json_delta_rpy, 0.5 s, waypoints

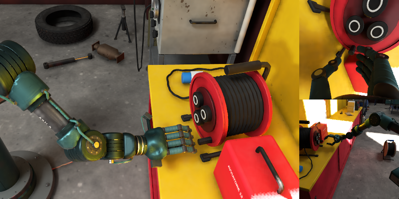R 812 420 788, 53 80 -28, 40 5 91, 40, tips 0 -31 144, 35 27 146, 12 27 146, -12 27 146, -35 27 146. Camera 1046 -59 1501, -45 55 -71, 75 66 3

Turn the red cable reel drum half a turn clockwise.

{"arm": {"position": {"x": 23.1, "y": 34.1, "z": -2.8}, "rotation": {"roll": 0.0, "pitch": 0.0, "yaw": -0.1}, "grip": 0.18, "thumb": {"thumb_x": 0.0, "thumb_y": 8.6, "thumb_z": 0.0}, "index": {"index_x": 0.0, "index_y": -9.2, "index_z": 0.0}, "middle": {"middle_x": 0.0, "middle_y": -9.2, "middle_z": 0.0}, "ring": {"ring_x": 0.0, "ring_y": -9.2, "ring_z": 0.0}, "little": {"little_x": 0.0, "little_y": -9.2, "little_z": 0.0}}}
